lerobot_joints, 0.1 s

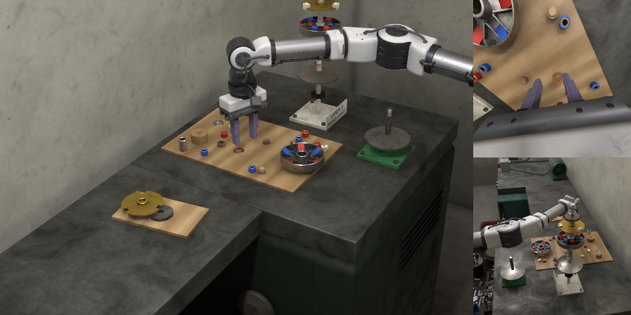R joints 27 96 -96 50 -80 90 -118, 918 -17 910, -2 1 -100, 63 77 0, 41. Torso joints 621. Base. Camera 463 1551 1856, 25 -81 -52, -96 -27 -3
{"j1.pos": 26.6, "j2.pos": 95.9, "j3.pos": -96.1, "j4.pos": 50.1, "j5.pos": -80.4, "j6.pos": 89.6, "j7.pos": -117.5, "grip.pos": 37, "t1.pos": 620.9, "forward.pos": 0.0, "left.pos": 0.0, "turn_left.pos": 0.0}

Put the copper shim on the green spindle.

{"j1.pos": 22.5, "j2.pos": 95.1, "j3.pos": -96.5, "j4.pos": 42.7, "j5.pos": -81.2, "j6.pos": 89.3, "j7.pos": -120.7, "grip.pos": 37, "t1.pos": 620.9, "forward.pos": 0.0, "left.pos": 0.0, "turn_left.pos": 0.0}
